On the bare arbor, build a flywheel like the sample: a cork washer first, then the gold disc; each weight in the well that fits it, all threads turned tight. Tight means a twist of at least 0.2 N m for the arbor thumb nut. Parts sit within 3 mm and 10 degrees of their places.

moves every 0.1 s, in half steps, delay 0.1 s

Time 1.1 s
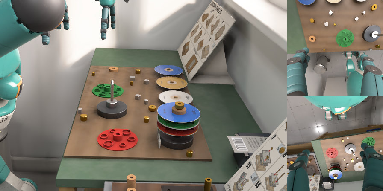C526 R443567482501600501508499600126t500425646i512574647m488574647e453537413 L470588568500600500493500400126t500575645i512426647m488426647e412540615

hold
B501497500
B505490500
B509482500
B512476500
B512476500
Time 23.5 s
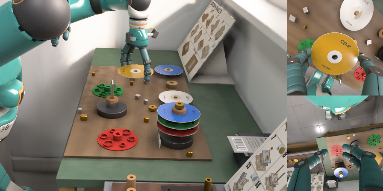C526 R448567469501600501508499600037t500472645i512527647m488527647e457537400 L494610527500600500556500417113t500565646i512435647m488434647e460567590

L436484431498500501500
L449492446e519486472
L464504460
L479514479
L491522492
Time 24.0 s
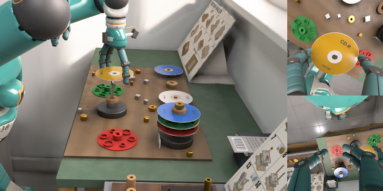C526 R448567469501600501508499600037t500472645i512527647m488527647e457537400 L481607512500600500556500417113t500565646i512435647m488434647e464565584

L499516498
hold
hold
hold
hold
L502504501499500502500
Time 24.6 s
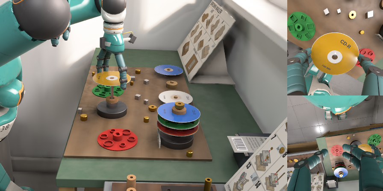C526 R448567469501600501508499600037t500472645i512527647m488527647e457537400 L479611511500600500556500417113t500565646i512435647m488434647e465566583

L502508501
L501510502
L500510500
L500510500
L500512500
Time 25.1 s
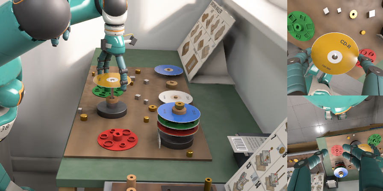C526 R448567469501600501508499600037t500472645i512527647m488527647e457537400 L480613511499600499556500417113t500565646i512435647m488434647e464568584

L500512500
L500512500
L500510500
L500512500
L500512500
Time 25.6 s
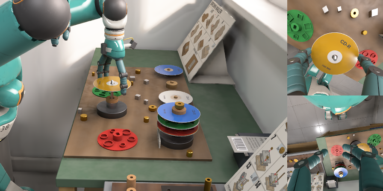C526 R448567469501600501508499600037t500472645i512527647m488527647e457537400 L480616511499600499556500417113t500565646i512435647m488434647e465569584

L500512500
L500510500
L500510500
L500512500
L500512500
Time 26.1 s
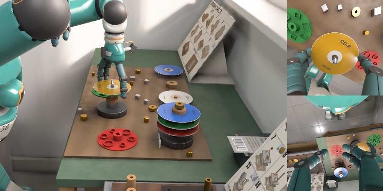C526 R448567469501600501508499600037t500472645i512527647m488527647e457537400 L480619511499600499556500417113t500565646i512435647m488435647e465570584

L500512500
L500512500t500491502i500506501
L500512500
L500510500
L500510500
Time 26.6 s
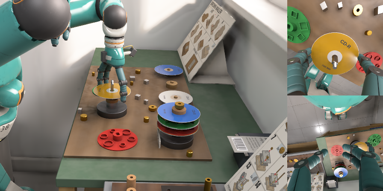C526 R448567469501600501508499600037t500472645i512527647m488527647e457537400 L480622511499600499556500417113t500565646i512435647m488434647e465572584

L498512501
L498512501
L500512500
L500512500
L500512500
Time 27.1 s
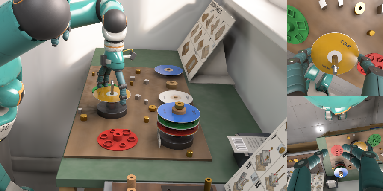C526 R448567469501600501508499600037t500472645i512527647m488527647e457537400 L480625511499600499556500417113t500565646i512435647m488435647e465574585

L500510500
L500510500
L500510500
hold
L500502500
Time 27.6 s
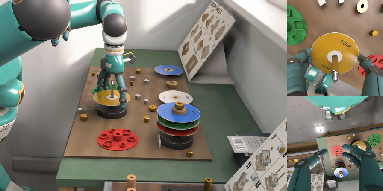C526 R448567469501600501508499600037t500472645i512527647m488527647e457537400 L480628511499600499556500417113t500565646i512435647m488434647e465575585

hold
hold
Lt500494501i500504501m500505501
R502502499 L500502500t500498500i500501500m500501500
R506510500500508500500 Lt500501500i500499500m500499500
R513520501500516500500 Lt500502500i500498500m500498500
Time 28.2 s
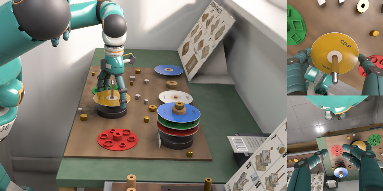C526 R449568469501600501510499599037t500472645i512527647m488527647e458537400 L480628511499600499556500417115t500566646i512434647m488434647e465575585

R525534499500528500500 L500498500t500503500i500497500m500496500
R535548498500540500500 L500494500t500504500i500496500m500496500
R541560499500550500500 L500484500m500498500
R546566499500554500500 L501472504t500503500i500498500
R548568499500554500500e506522484 L504468513500498500500i500499500m500499500
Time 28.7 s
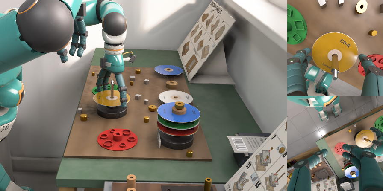C526 R457579469501600500542499591037t500472645i512527647m488527647e459541398 L480626511499600499556500417124t500571646i512430647m488429647e465575585

R548568499500556500500 L508472529500496500500m500499500
R548568499500556500500 L514486556500492500500e462482542
R548570501500554500500 L519498580500488500500e444480558
R546572501499552498500 L521504596500486500500e433486563
R544574500499552498500 L523506602502486499500
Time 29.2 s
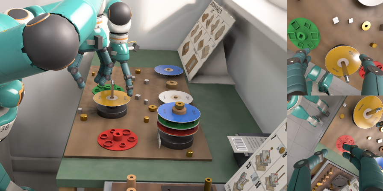C526 R471600469500600500584500555037t500472645i512527647m488527647e462550395 L484622528499600499563500422126t500573646i512429647m488428647e453569597

R544574500502552499500 L523512604502486499500
R544572500502550499500 L525516603500486500500
R542572501500550500500 L525520601500486500500
R539568499500548500500 L523520595501488498500
R535558498499540498500e507520502 L519520582501490498500
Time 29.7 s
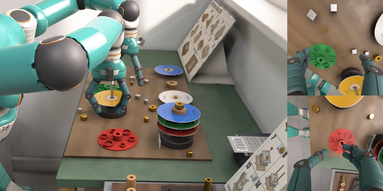C526 R482620469500600500599500511037t500472645i512527647m488527647e466559395 L490626555500600499572499431126t500573646i512429647m488428647e436567607

R529546498499532498500 L517516566502490499500
R519530501500522500500 L511510547
R513522501500514500500 L506508529502496499500
hold
L501500502
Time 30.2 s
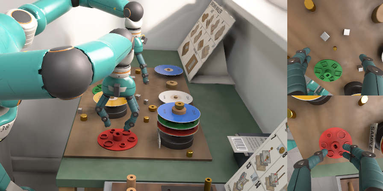C526 R487628468500600500600500492037t500472645i512527647m488527647e467562397 L493629567500600500576500435126t500572646i512429647m488428647e432566609

hold
hold
R500508500 Lt500496500i500504500m500504500
R499518502502500499500 Lt500488500i500512500m500512500
R499528502 Lt500488500i500512500
R498530501 Lt500491500i500511500m500511500
